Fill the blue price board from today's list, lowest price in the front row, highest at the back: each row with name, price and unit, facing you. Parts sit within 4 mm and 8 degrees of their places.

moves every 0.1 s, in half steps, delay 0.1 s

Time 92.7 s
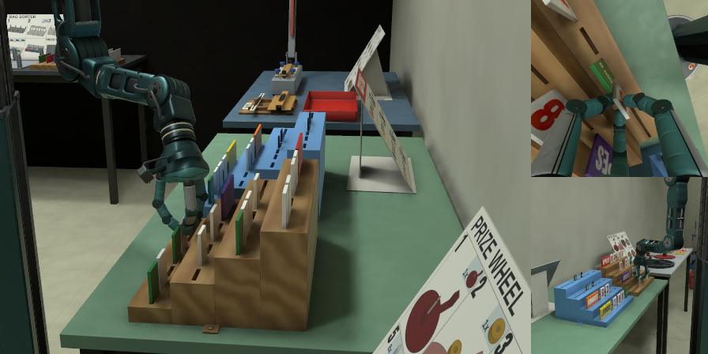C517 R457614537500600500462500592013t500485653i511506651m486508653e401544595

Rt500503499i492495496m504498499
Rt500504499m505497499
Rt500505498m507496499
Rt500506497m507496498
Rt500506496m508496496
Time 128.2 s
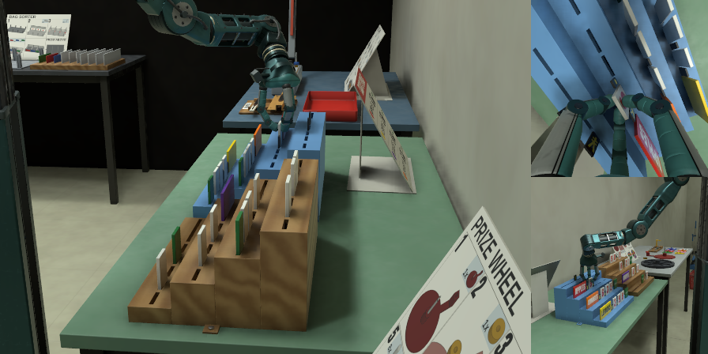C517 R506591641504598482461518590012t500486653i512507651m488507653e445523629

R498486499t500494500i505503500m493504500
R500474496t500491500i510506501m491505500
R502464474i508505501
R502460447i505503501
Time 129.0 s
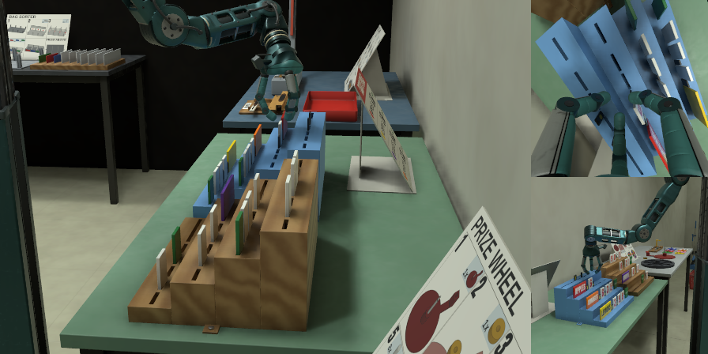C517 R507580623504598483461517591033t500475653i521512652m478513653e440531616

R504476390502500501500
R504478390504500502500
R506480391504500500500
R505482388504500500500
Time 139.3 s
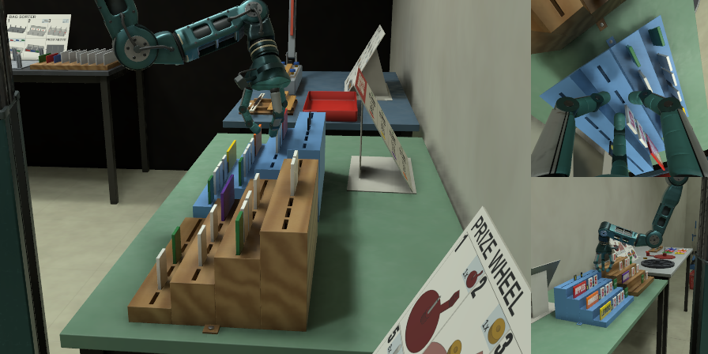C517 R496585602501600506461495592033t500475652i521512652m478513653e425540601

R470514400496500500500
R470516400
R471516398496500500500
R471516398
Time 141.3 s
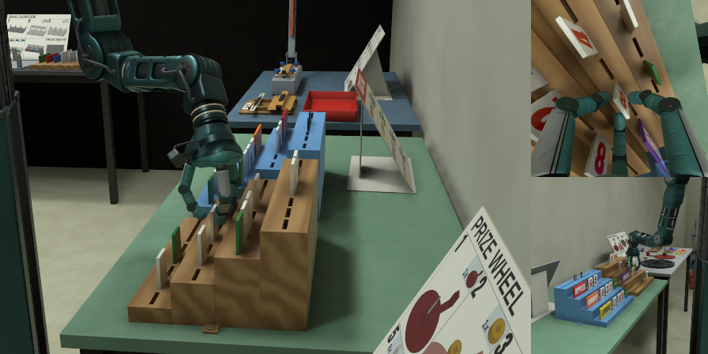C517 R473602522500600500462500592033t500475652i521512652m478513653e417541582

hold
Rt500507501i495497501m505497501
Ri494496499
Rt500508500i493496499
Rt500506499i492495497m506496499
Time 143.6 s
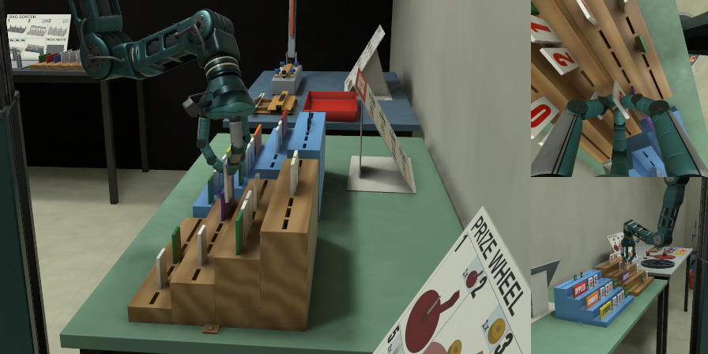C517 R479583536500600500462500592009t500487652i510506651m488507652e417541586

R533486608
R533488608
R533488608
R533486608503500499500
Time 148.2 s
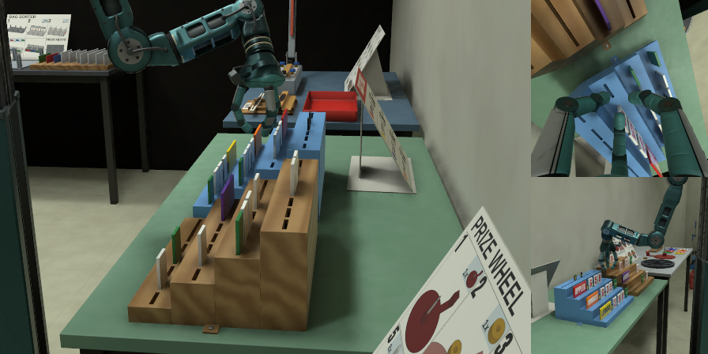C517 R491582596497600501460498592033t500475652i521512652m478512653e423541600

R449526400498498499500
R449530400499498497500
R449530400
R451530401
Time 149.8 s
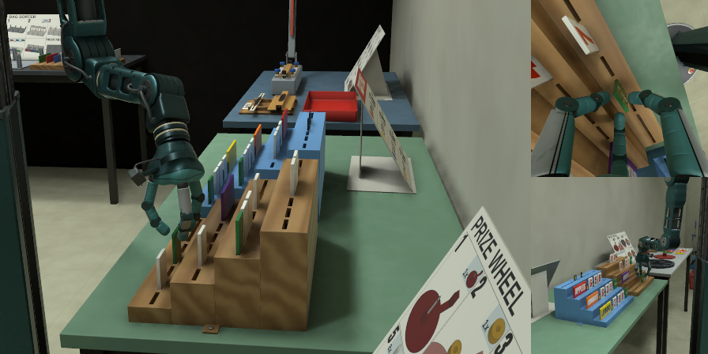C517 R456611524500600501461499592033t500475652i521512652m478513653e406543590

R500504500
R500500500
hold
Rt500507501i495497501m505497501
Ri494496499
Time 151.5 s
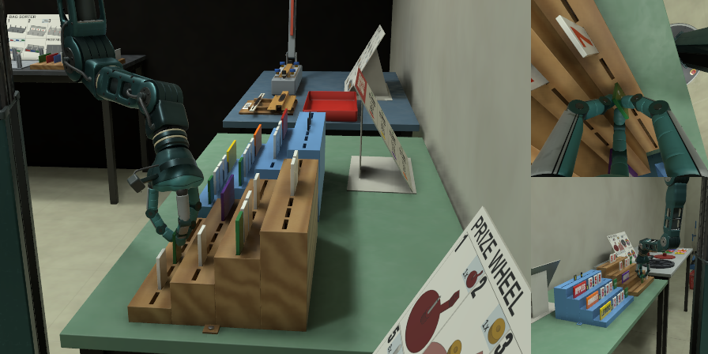C517 R455614524500600500461500592009t500486653i510506651m488507652e406543589

R500484500
R503466504
R509446513
R520432528
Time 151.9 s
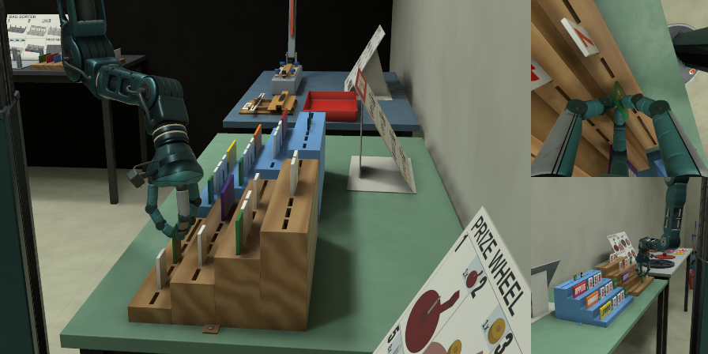C517 R456609525500600500461500592009t500487651i510506651m488507652e405543591

R531424545
R541422561
R547426571
R551430577
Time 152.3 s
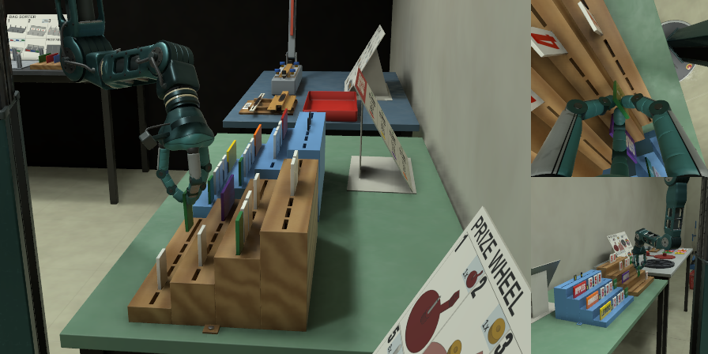C517 R463593535500600499461501592009t500487651i510506651m489507652e405543593

R552438583
R555450586
R556470593
R559486597
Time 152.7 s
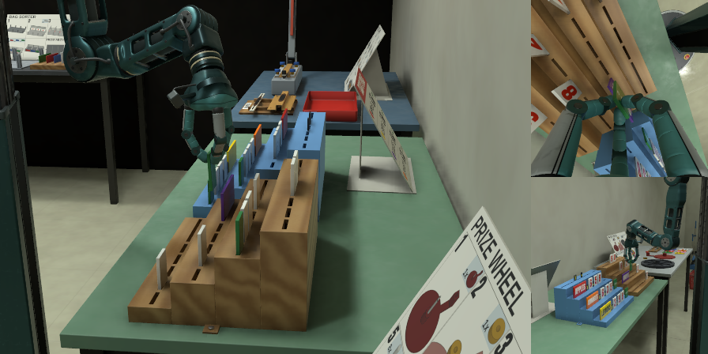C517 R473581552500600499462501592009t500487651i510506651m489507652e409543593

R558496599
R559498600
R559500600
R558504599
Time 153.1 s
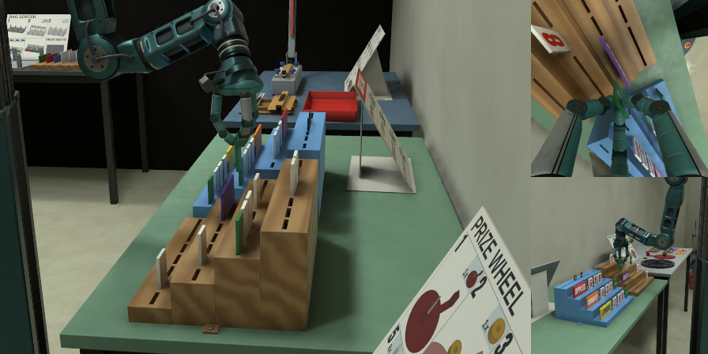C517 R485580572500600499462501592009t500487651i510506651m489507652e417542595

R556506593503500499500
R551508586
R543510574
R534514557
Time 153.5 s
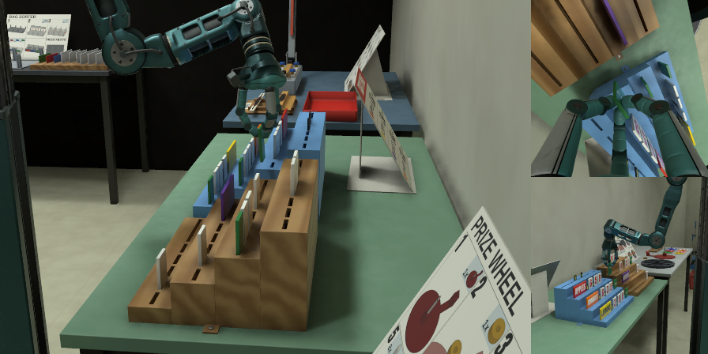C517 R496582591500600500462500592009t500487651i510506651m489507652e427539600

R521518533
R509520513
R501514503
hold
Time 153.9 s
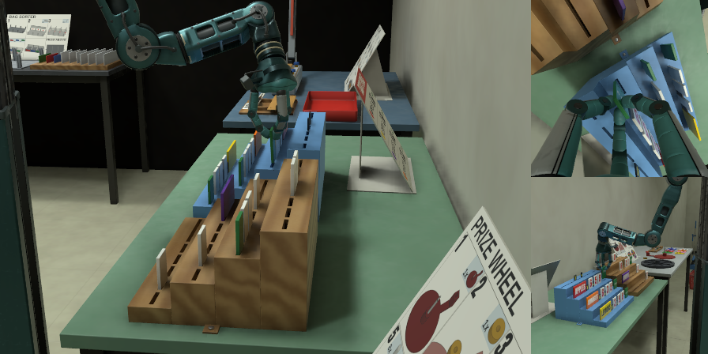C517 R500586598500600500462500592009t500487651i510506651m489507652e429539601

hold
hold
hold
R501502498502500505500
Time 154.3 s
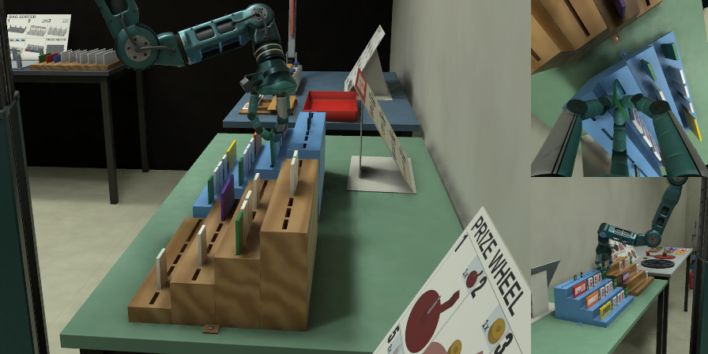C517 R500586598500600500462500592009t500487651i510506651m489507652e429539601

R503502499504498511500
R503504499
R503508499
R500512500502500501500
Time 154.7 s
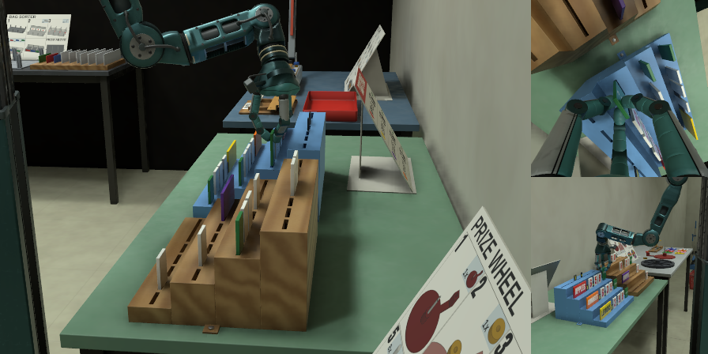C517 R500587597496600502461497592009t500487651i510506651m489507652e432538601

R500510500
R500506500
hold
hold
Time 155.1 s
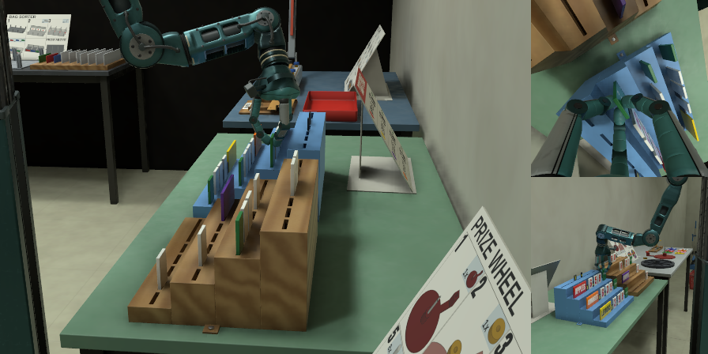C517 R500588597495600503461496592009t500487651i510506651m489507652e432538601

hold
hold
R498508499t500499501i496498498m500500501
R498516499t500501500i499500500m501500500
R500516500t500499500i501500500m499500500
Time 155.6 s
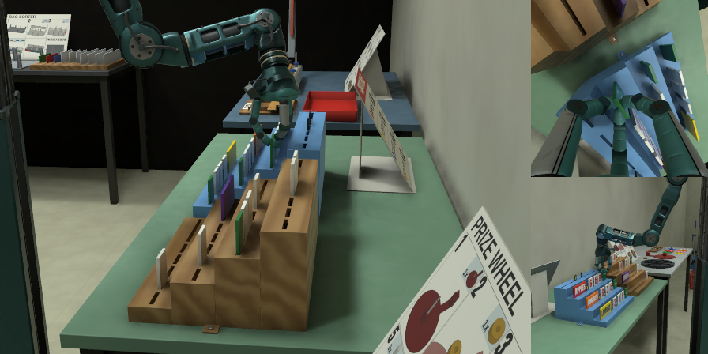C517 R500590597495600503461496592010t500486652i511506651m488507652e431538601

R500510500t500499499i501501500m499501499
Rt500497499i501501499m498501499
R500498500t500496500i502501500m497502500
R500486500t500491501i509505500m492505501
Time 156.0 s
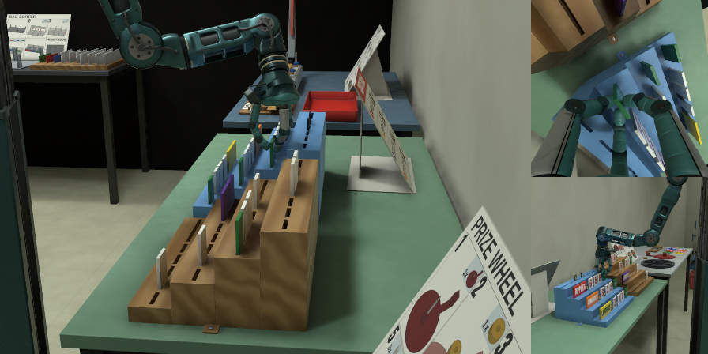C517 R500591597495600503461496592015t500484651i513507651m486508651e431538601

R499474497t500492501
R493464487t500494501i507504501
R484462470m497502500
R470478444508502497500t500498500
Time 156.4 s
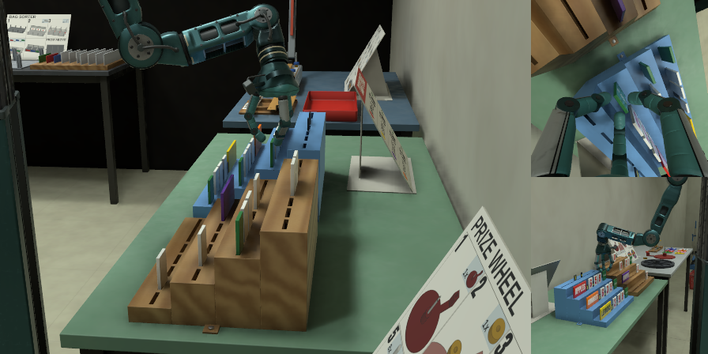C517 R499585594496600503461496592031t500476652i521512652m479512652e430538600

R458502423515502496500t500499500
R451522410521502495500
R451532410522502491500
R452540413522500491500
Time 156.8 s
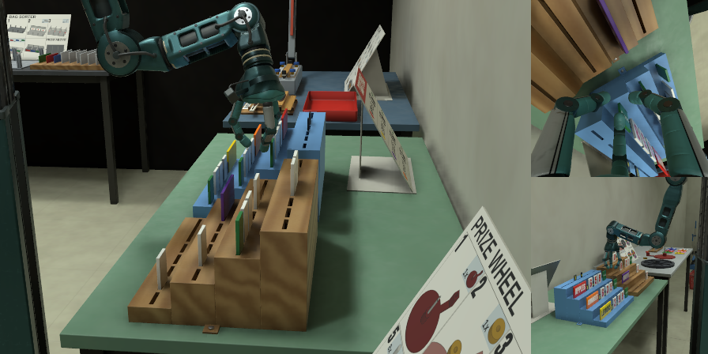C517 R490588578500599516462485591033t500475652i521512652m479512652e419542593

R454542418517500493500
R457540426511500496500
R461538435
R467534445501500498500
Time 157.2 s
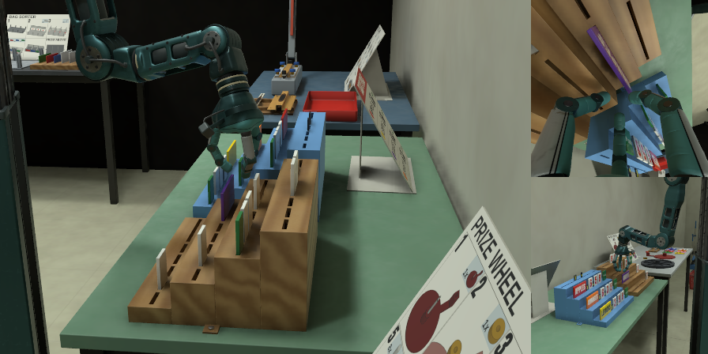C517 R482595564503597526461477589033t500475652i521512652m479512652e413543591

R474530458
R485526477
R495524493
R500516500
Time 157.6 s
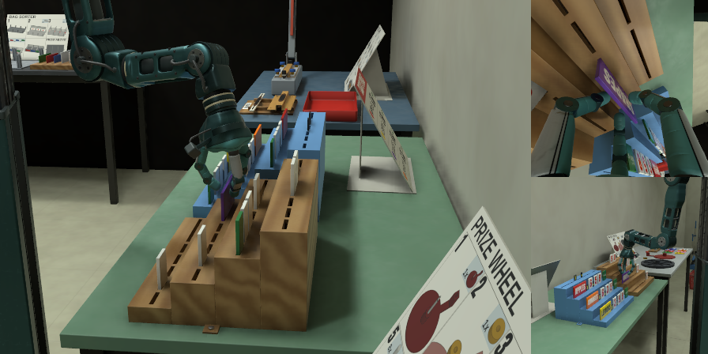C517 R477601557503596526461477589033t500475652i521512652m479512652e411543590

hold
hold
hold
Rt500506501i495497501m505497501
Ri493496499
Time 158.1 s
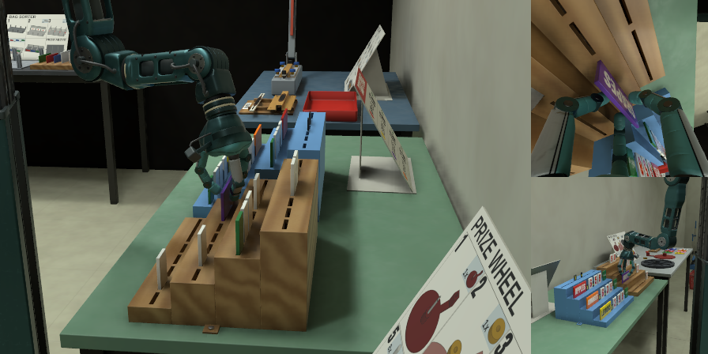C517 R477602557503597526461478589033t500475652i521512652m479512652e411543590

Rt500507501i493496499
Rt500507500i491495497m506497500
Rt500505499i492495497m505497499
Ri492495497
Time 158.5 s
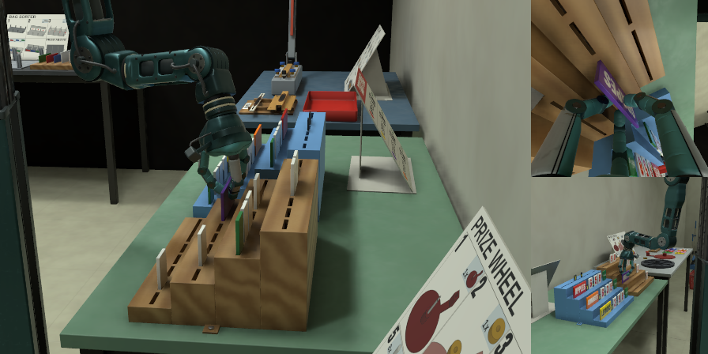C517 R477602557503597526461478589014t500485653i511507651m486508653e411543590

Ri492495496
Rt500502499i491495496m503498499
Rt500504499m505497499
Rt500505498m507496498
Rt500506498m508496498
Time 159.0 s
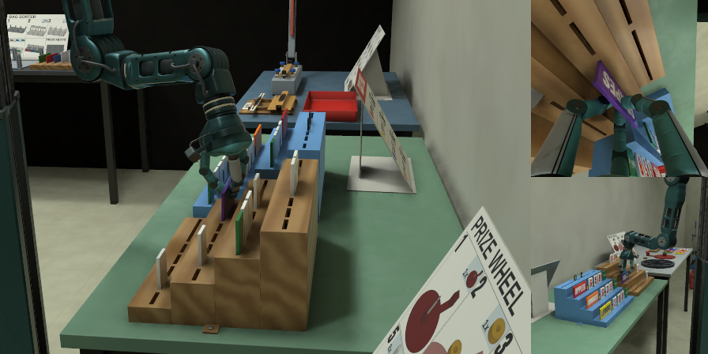C517 R477602557503597526461478589010t500486653i510506651m487507653e411543590

Rt500506497m508495496
R500496500
R500484500
R501468503
R507448513
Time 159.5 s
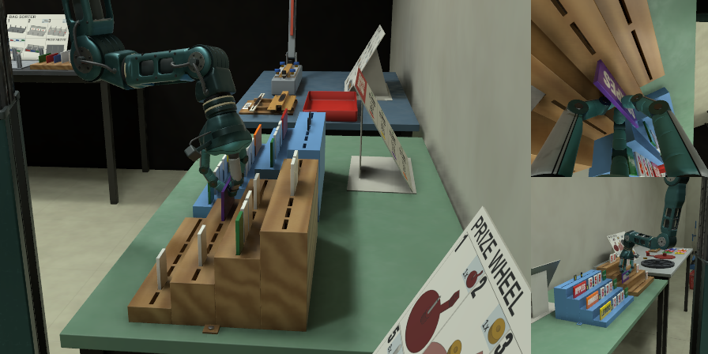C517 R477601557504597526461478589009t500487652i510506651m489506653e411543590

R517430524
R529420539
R537420555502500501500
R543424569
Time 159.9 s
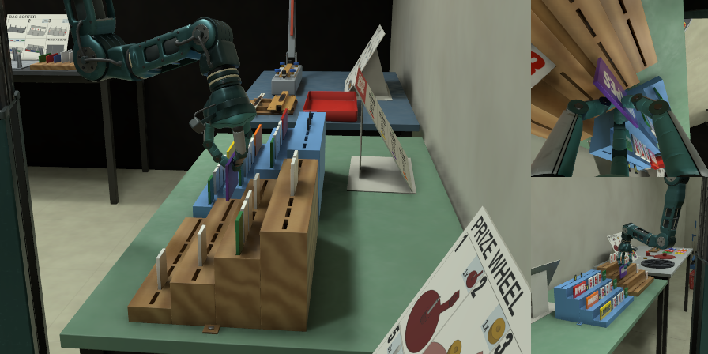C517 R481588561504597525461478589008t500487652i510506651m489506653e413543590

R546432577
R545450588503500499500
R543462596
R541470601504500500500
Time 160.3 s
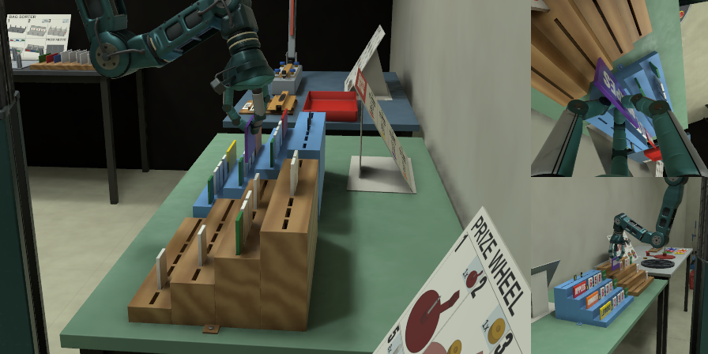C517 R491573580504596526461478589008t500487652i510506651m489506653e423541592

R541474601504500500500
R542474602
R543474600503500499500
R542474602503500499500
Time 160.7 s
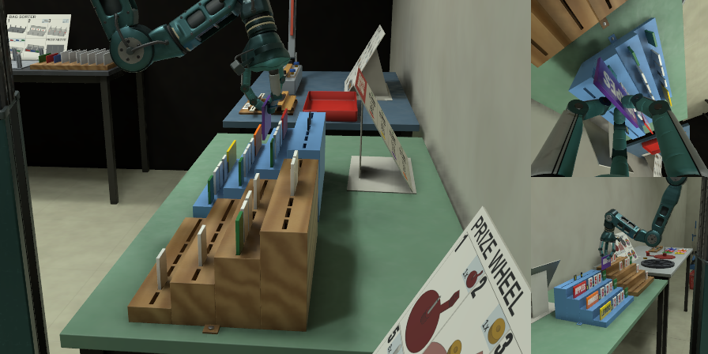C517 R499568601504596527461476589008t500487652i510506651m489506653e432537598

R541474601
R541474601503500499500
R541474601504500497500
R542474602
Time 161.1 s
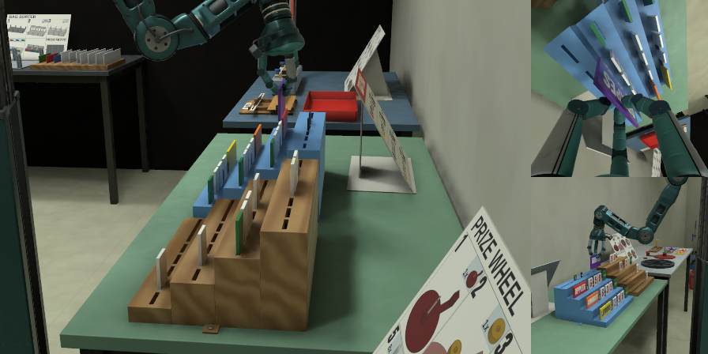C517 R507563619505596528461476589008t500487652i510506651m489506653e440533605

R542472602503500499500
R542474602
R541476601503500499500
R543488600
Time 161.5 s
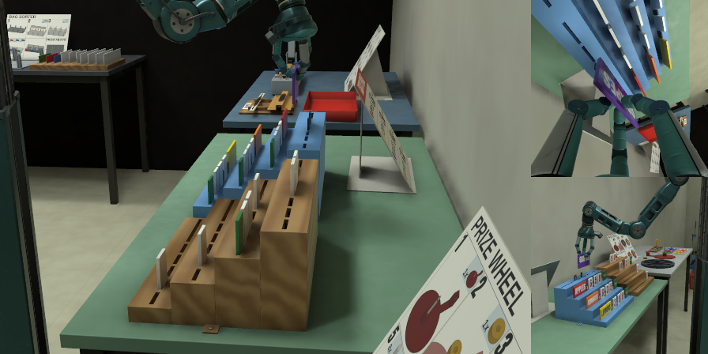C517 R517557643505595530461475589008t500487652i510506651m489506653e452522619

R543504596
R536534579
R527558558
R515568532
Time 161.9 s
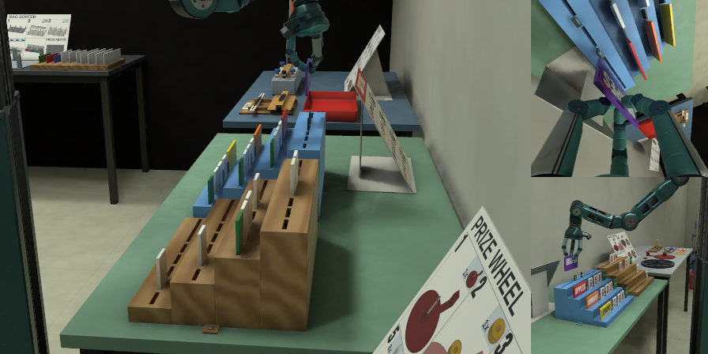C517 R524559660505595530461474588008t500487652i510506651m489506653e458513627

R509562513
R504548502
R501534498
R499518497501500498500
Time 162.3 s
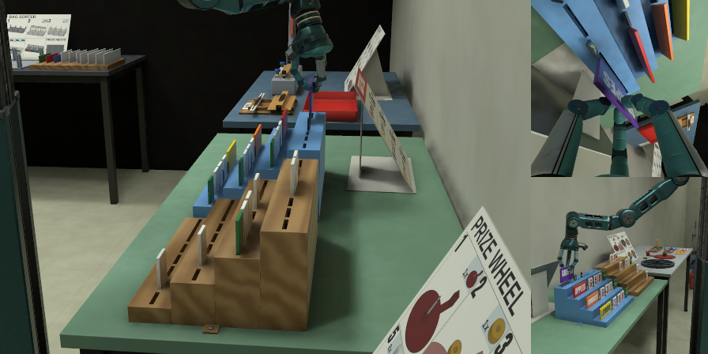C517 R527572665506595530461474588008t500487652i510506651m489506653e459510630

hold
hold
R500500500
hold
hold
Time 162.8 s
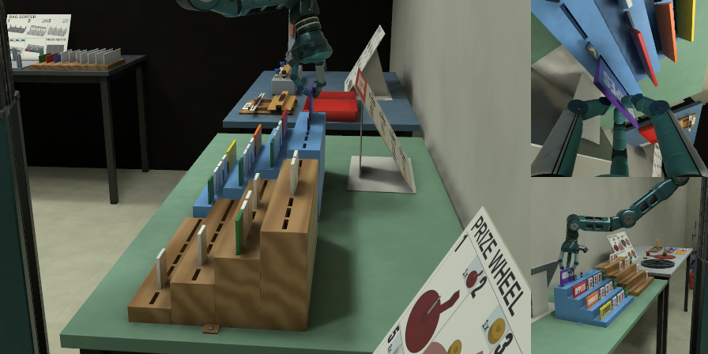C517 R526574665506595531461474588008t500487652i510506651m489506653e459511630

hold
R500500500
R500504500501500503500
R502508501
R501512498
R499510497
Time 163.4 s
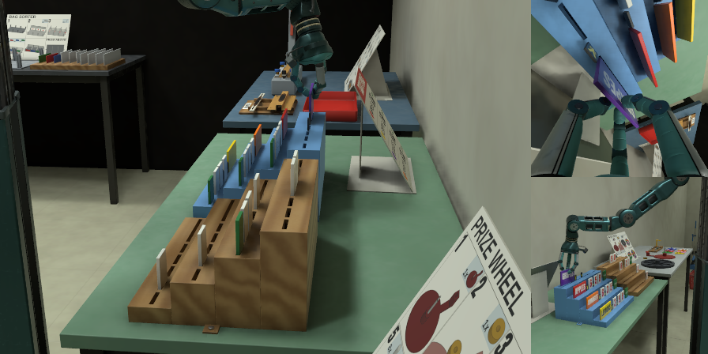C517 R527575665505595531461473588008t500487652i510506651m489506653e460510630

R499506497
R500508500496500500500
R501510503493500501500
R500506504493500501500
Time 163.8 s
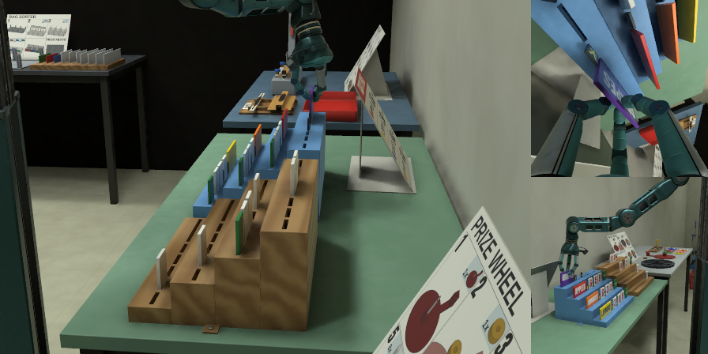C517 R527577665505595529461475589008t500487652i510506651m489506653e461508631

hold
hold
hold
hold
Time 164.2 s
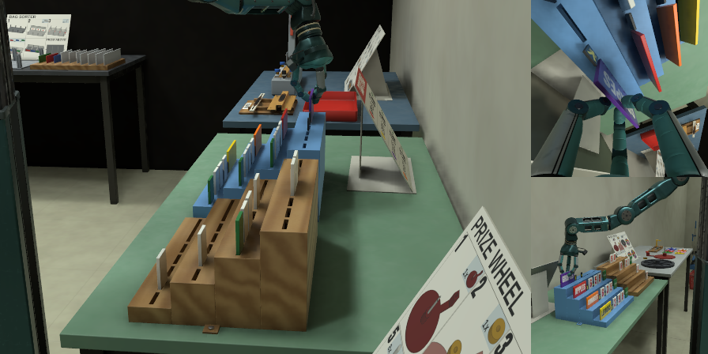C517 R527578665505596527461477589008t500487652i510506651m489506653e461507632

hold
R501506503t500499501i493496497m499501500
R501512503497500501500t500499500i498499499m499500500
R501512503i501500500
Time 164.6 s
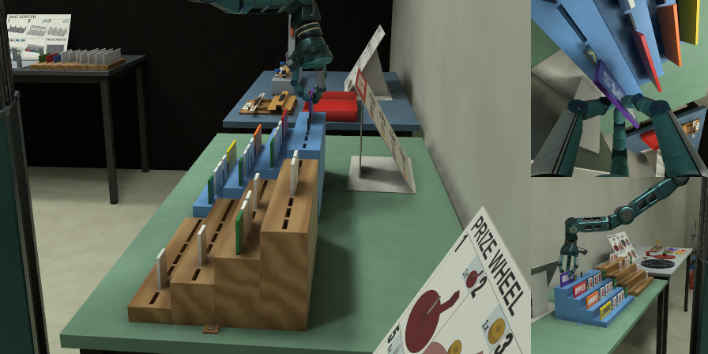C517 R527578665505596527461477589009t500487652i510506651m489507653e461506632

R500508500i501501500
Rt500499500i501501500m499501500
R498498499t500497500i502501500m498501500
R500486500t500493500i505503500m493504500
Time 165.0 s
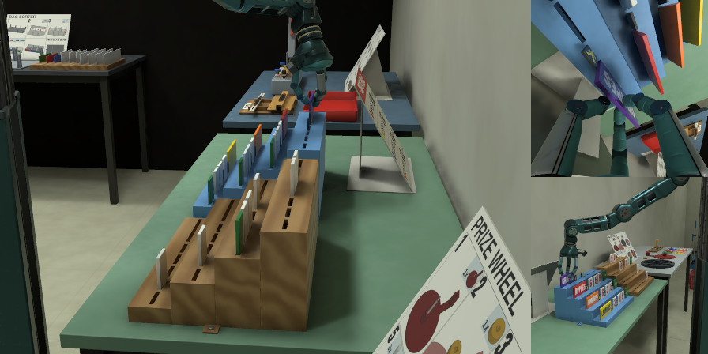C517 R527580665504596526461478589012t500486652i513507652m487507653e462504633

R500476496t500490500i509505500m491505500
R500474473
R497480445
R493486416497500501500
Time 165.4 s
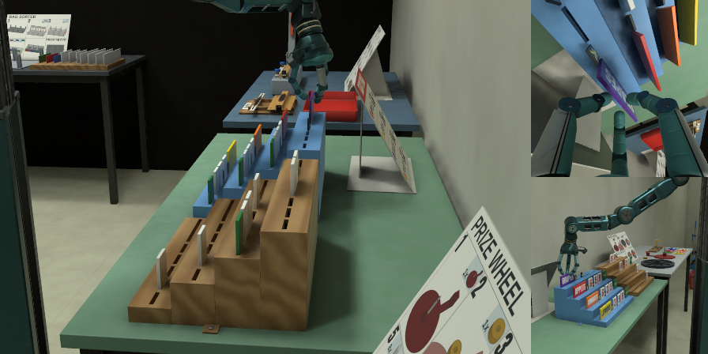C517 R527576662505596526461478589031t500476652i520512652m479512653e460511629

R493488398
R492492391496500500500
R492494391495500502500
R490496392493500501500
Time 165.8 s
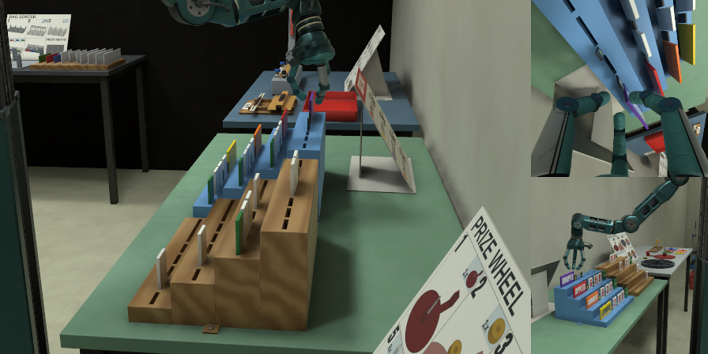C517 R526573644505597524461479590033t500475652i522512652m478513653e456519620

R489496394493500501500
R485500392492500503500
R484500391490500502500
R484502391490500502500
